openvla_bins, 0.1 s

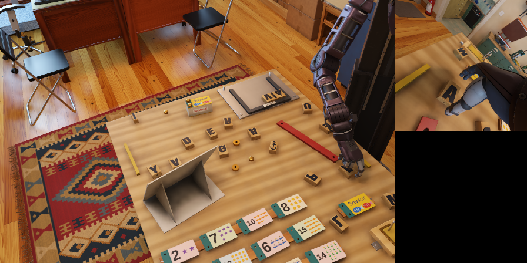R 539 121 1200, 7 71 70, 44 61 -66, 74, tips 12 -4 105, 20 83 105, 6 83 105, -8 34 55, -18 32 49. Base. Camera 1005, -7 -72 -70

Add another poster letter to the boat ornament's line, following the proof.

128 128 128 128 128 128 234 128 128 128 128 128 128 128 128 128 128 128 128 128 128 128 128 128 128
